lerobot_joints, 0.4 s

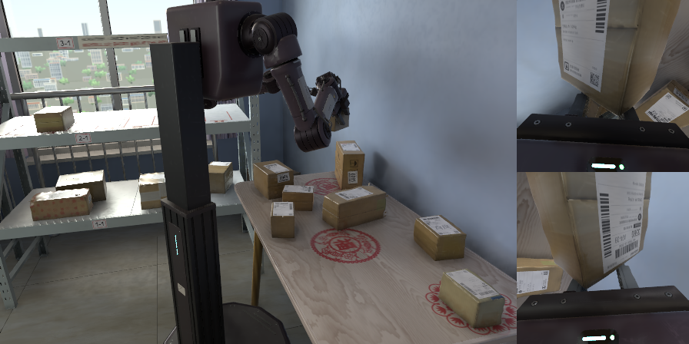R joints 11 17 -24 110 -15 -71 -52, 580 -110 382, 68 8 -73, 73 10 68, 40. L joints 31 25 -53 107 -17 -84 -11, 558 62 381, 68 10 -73, -72 -9 -68, 40. Torso joints 927. Base. Camera -702 -1013 704, 63 70 -34, 74 -67 -3
{"right_j1.pos": 11.3, "right_j2.pos": 17.0, "right_j3.pos": -23.9, "right_j4.pos": 109.6, "right_j5.pos": -15.0, "right_j6.pos": -71.4, "right_j7.pos": -52.2, "right_grip.pos": 36, "left_j1.pos": 30.9, "left_j2.pos": 25.2, "left_j3.pos": -52.6, "left_j4.pos": 107.1, "left_j5.pos": -17.0, "left_j6.pos": -84.3, "left_j7.pos": -11.4, "left_grip.pos": 36, "t1.pos": 926.9, "forward.pos": 0.0, "left.pos": 0.0, "turn_left.pos": 0.0}

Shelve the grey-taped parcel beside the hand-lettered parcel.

{"right_j1.pos": 11.7, "right_j2.pos": 17.8, "right_j3.pos": -25.9, "right_j4.pos": 110.1, "right_j5.pos": -13.7, "right_j6.pos": -71.1, "right_j7.pos": -51.6, "right_grip.pos": 36, "left_j1.pos": 31.4, "left_j2.pos": 23.9, "left_j3.pos": -53.1, "left_j4.pos": 106.6, "left_j5.pos": -16.8, "left_j6.pos": -85.0, "left_j7.pos": -11.2, "left_grip.pos": 36, "t1.pos": 927.0, "forward.pos": 5.2, "left.pos": 11.4, "turn_left.pos": 2.4}
